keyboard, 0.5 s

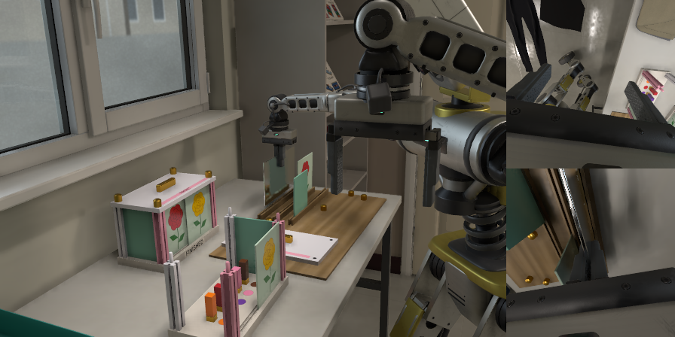R 74 466 1675, 0 100 0, -89 0 46, 4. L 157 213 617, 0 100 0, -86 0 51, 110. Base. Camera 626, -1 28 96, 100 4 0

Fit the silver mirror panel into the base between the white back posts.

R> a29 r43 s91 k5 j1 x3
